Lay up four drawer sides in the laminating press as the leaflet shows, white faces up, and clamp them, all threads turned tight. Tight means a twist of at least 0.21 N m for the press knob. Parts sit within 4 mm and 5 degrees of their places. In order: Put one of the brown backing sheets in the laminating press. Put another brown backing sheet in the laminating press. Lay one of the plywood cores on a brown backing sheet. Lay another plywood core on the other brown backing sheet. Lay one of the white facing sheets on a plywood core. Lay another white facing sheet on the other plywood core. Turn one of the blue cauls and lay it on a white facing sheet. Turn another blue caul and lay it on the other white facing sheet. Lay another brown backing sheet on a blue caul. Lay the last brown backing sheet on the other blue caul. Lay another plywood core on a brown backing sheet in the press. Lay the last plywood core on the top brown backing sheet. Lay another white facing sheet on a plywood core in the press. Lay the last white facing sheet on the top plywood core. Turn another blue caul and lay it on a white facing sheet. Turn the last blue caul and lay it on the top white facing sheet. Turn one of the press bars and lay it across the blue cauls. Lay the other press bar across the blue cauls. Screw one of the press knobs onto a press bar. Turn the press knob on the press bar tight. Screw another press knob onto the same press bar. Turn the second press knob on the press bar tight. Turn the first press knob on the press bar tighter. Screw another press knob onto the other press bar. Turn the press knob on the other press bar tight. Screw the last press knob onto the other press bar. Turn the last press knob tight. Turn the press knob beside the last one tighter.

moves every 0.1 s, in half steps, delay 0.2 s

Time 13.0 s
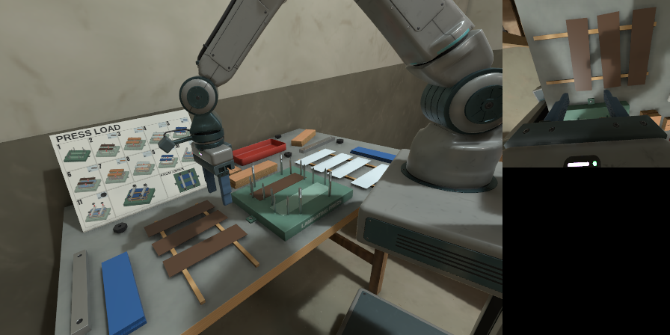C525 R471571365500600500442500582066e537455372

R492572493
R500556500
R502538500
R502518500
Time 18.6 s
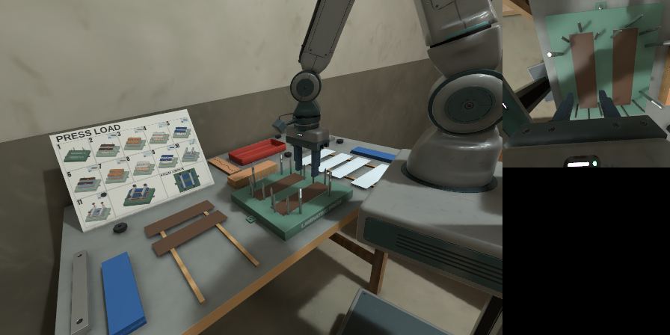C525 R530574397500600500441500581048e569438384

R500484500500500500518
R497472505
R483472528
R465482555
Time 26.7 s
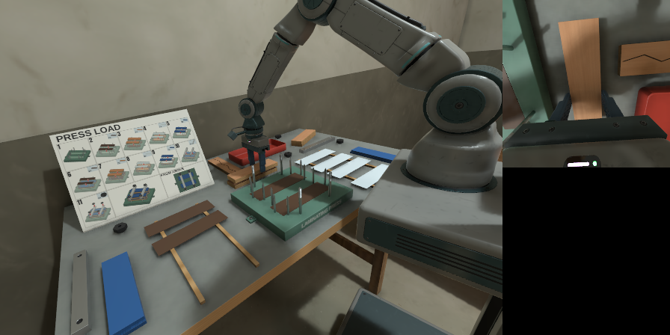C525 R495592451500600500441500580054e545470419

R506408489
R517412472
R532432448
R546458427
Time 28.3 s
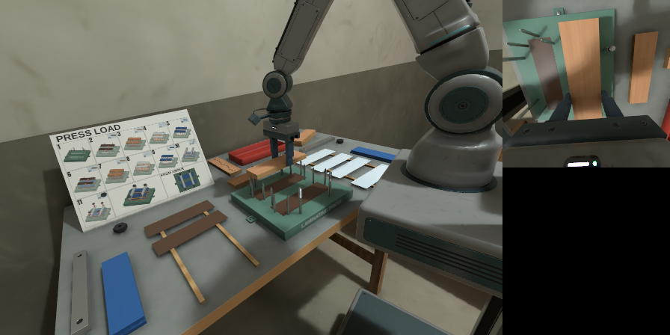C525 R515573417500600500441500581054e563444396

R500514500
R500528500
R500546500
R500554500
R500556500
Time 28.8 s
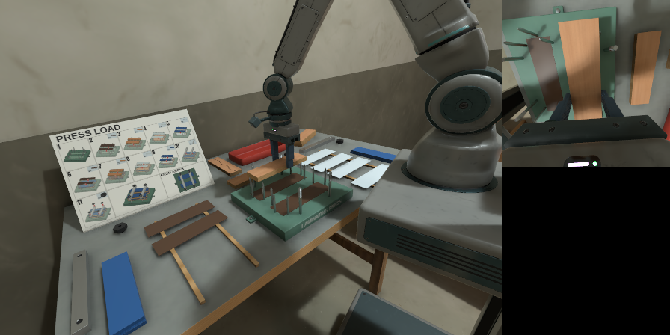C525 R516576417500600500441500581054e561445397

R500552500
R500540500500500502500
R500526500
R502512500
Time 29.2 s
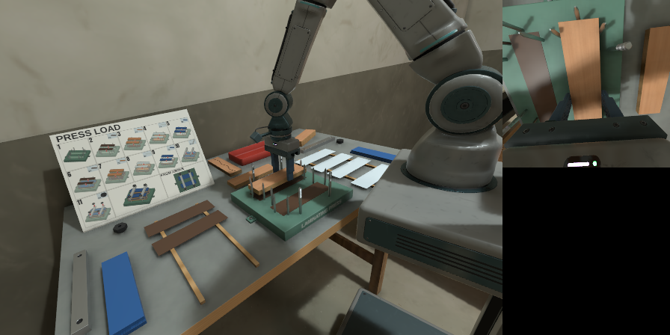C525 R515587417501600500441500581054e553451401

hold
hold
R500500500500500500512
hold
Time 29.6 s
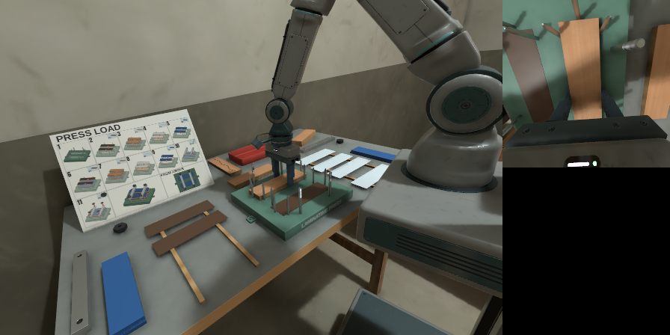C525 R515591417500600500441500581054e551453402

hold
hold
R500492500
R500476500
R500452502
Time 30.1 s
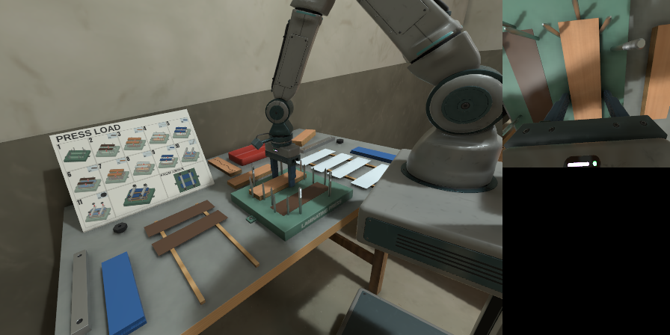C525 R515591417500600500441500581066e551453402

R500428502
R489416517
R476418540
R459438566
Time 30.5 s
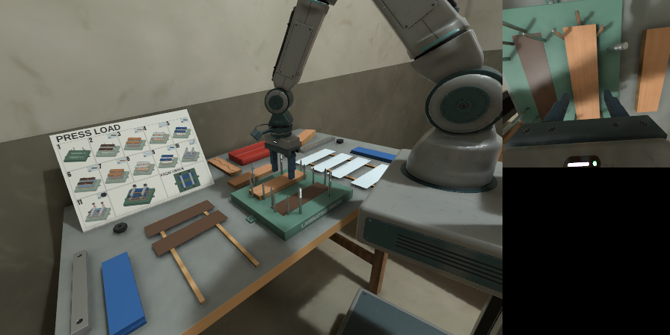C525 R515582417500600500441500581066e558448399

R449466587500498500500e488518529
R443490596e468536544
R441504596500498500500
R445522589
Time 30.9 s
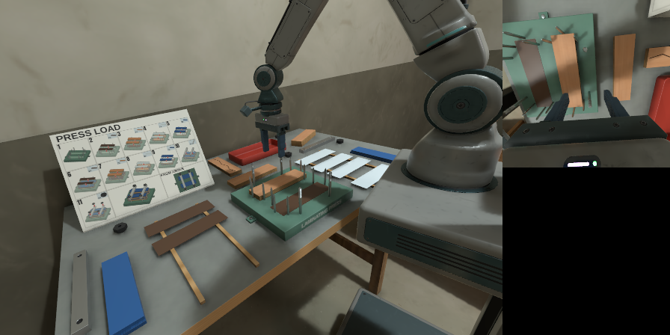C525 R508569429500600500441500581066e562446401

R455544577
R468566554
R483578528
R494572509
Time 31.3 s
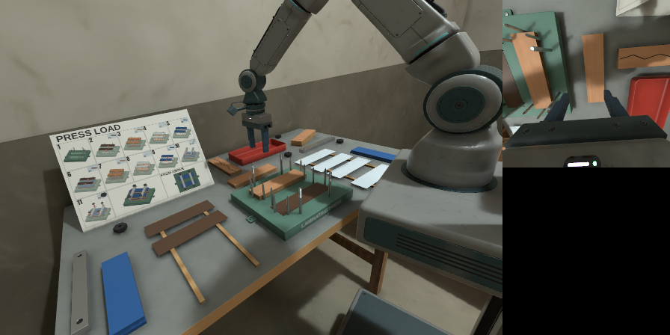C525 R497573447500600500440500580066e554457412

R498552500
R500530500
hold
hold
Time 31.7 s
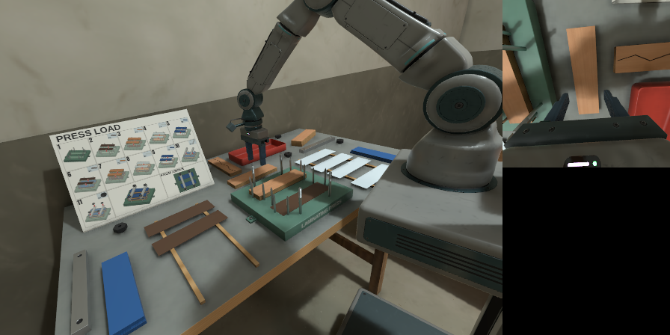C525 R495587451500600500440500580066e548466418

hold
R498516498
R495532497
R495540497
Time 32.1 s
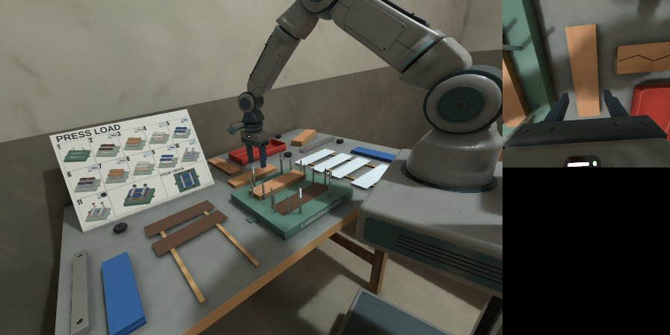C525 R495588451500600500440500580066e547467418

R496538499
R498532500
R500524500
R502512500
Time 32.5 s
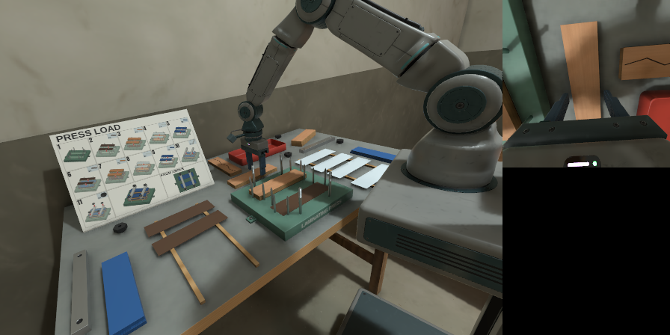C525 R494596450500600500440500580066e544472420

R502504500
hold
hold
R500500500500500500477
hold
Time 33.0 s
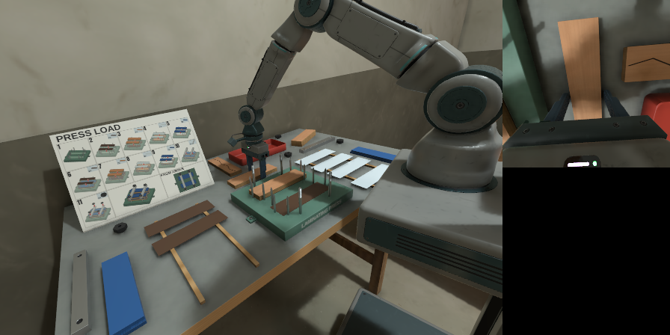C525 R494599450500600500440500580066e543474421

hold
hold
R500492500
R500476500
R500454500
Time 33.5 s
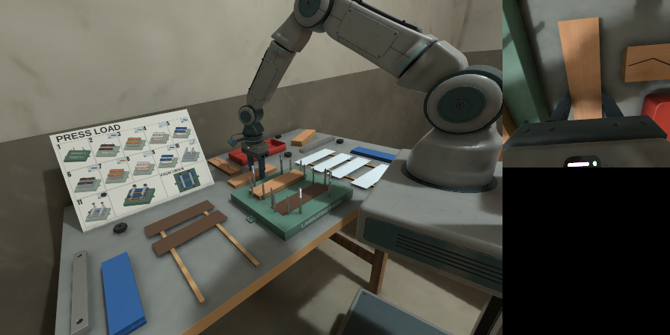C525 R494599450500600500440500580054e543474421

R500430500
R502410498
R503396495
R514400479
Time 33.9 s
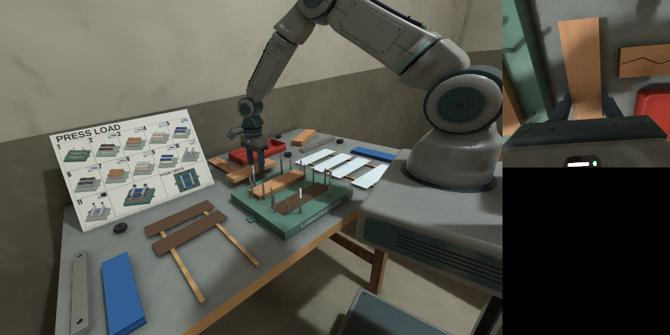C525 R494590450500600500440499580054e546468418

R531418453
R548446426
R557474412
R562492407
